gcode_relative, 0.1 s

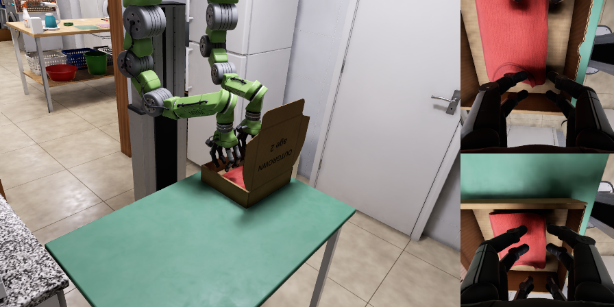R 434 -103 85, 5 7 -100, -100 0 -5, 31, tips 18 -23 146, 18 23 146, -18 23 146, -18 -23 146. L 431 36 84, 4 -7 -100, -100 1 -4, 31, tips 19 24 147, 18 -23 146, -18 -23 146, -18 23 146. Base. Camera 1174 -947 747, -57 67 -48, 73 68 7

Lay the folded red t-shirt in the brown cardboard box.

T1 G91 G1 X-1.1 Y0.0 Z-9.3 A0.1 B0.8 C0.0 S30.7
T2 G91 G1 X-1.3 Y0.7 Z-9.8 A0.1 B0.8 C0.0 S30.9
